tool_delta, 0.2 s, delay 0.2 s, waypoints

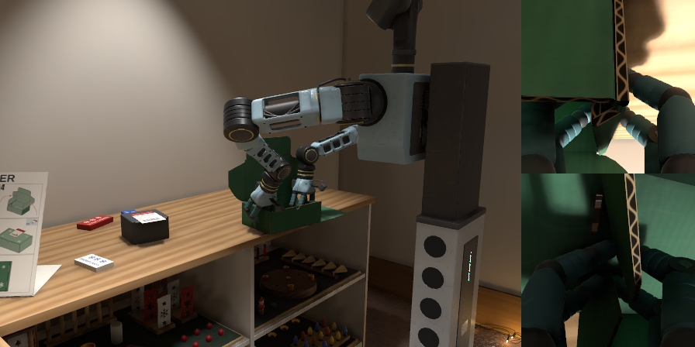R 152 455 1631, -8 99 -8, -64 -11 -76, 0, tips 18 1 127, 19 15 130, -19 6 126, -19 -11 127. L -19 433 1502, -32 87 38, -76 0 -65, 5, tips 19 8 129, 19 -13 129, -19 -14 129, -19 6 130. Base. Camera 1230, 0 18 98, 100 0 0

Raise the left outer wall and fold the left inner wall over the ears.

R500500503499501499500t500507496i500490496m500493497r500507498 L505498509500500500495t500497498i500507497m500507497r500490495 B500500500
